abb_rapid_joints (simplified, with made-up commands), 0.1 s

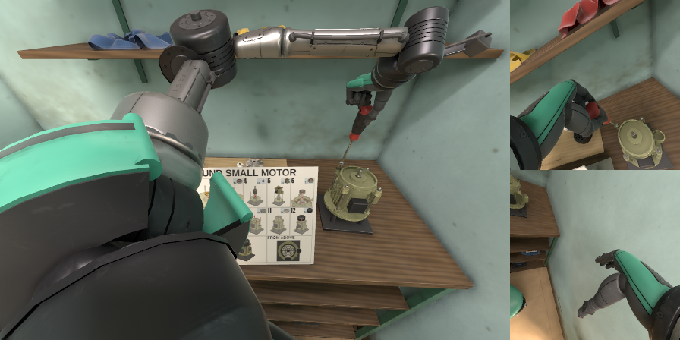R joints 112 105 -57 126 -72 100 -161, 259 -377 481, 0 0 -100, 99 14 0, 96, tips 15 -12 123, 21 106 124, 4 106 125, -13 107 122, -28 104 102. L joints 125 52 -112 104 62 -94 107, 541 299 388, 25 6 -97, -51 -84 -19, 14, tips 12 -26 124, 15 -66 125, 7 -45 63, -10 -43 56, -22 -42 51. Torso joints 410. Base. Head 57 39. Camera 50 71 581, 42 65 -63, 84 -55 -1
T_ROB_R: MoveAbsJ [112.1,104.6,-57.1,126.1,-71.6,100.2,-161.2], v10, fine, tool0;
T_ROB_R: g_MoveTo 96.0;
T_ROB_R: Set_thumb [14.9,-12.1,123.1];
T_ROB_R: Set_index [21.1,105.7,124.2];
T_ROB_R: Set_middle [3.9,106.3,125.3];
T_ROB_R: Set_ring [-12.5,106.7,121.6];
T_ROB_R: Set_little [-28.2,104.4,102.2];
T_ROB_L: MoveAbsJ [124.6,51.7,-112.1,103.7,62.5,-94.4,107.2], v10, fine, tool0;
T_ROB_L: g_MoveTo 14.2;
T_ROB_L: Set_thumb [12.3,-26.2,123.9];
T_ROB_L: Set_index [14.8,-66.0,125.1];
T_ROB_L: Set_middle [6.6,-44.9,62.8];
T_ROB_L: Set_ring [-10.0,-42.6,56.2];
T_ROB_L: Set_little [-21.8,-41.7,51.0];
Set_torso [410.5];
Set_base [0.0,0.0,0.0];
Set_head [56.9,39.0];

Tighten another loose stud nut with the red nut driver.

T_ROB_R: MoveAbsJ [112.0,104.3,-57.1,126.0,-71.7,100.1,-161.1], v20, fine, tool0;
T_ROB_L: MoveAbsJ [124.4,53.9,-112.0,104.9,61.7,-90.9,102.0], v100, fine, tool0;
T_ROB_L: g_MoveTo 0.0;
T_ROB_L: Set_thumb [18.2,-64.1,108.0];
T_ROB_L: Set_index [21.9,-30.0,107.2];
T_ROB_L: Set_middle [6.5,-45.2,63.4];
T_ROB_L: Set_ring [-10.1,-42.7,56.0];
T_ROB_L: Set_little [-21.5,-41.7,50.9];
Set_base [0.1,0.1,0.0];
Set_head [56.8,39.0];
